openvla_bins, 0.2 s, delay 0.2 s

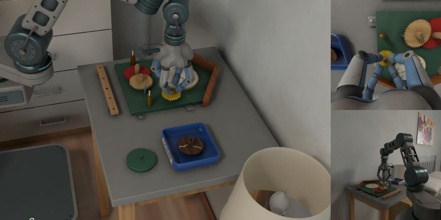R 19 -77 1387, -4 74 68, 47 -58 66, 27, tips 0 -24 157, 23 0 157, 0 22 157, -23 0 157. Base. Camera 937, 4 -74 -67

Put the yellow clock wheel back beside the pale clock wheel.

128 129 129 128 128 128 24 128 131 127 126 128 128 128 126 128 130 128 128 128 128 128
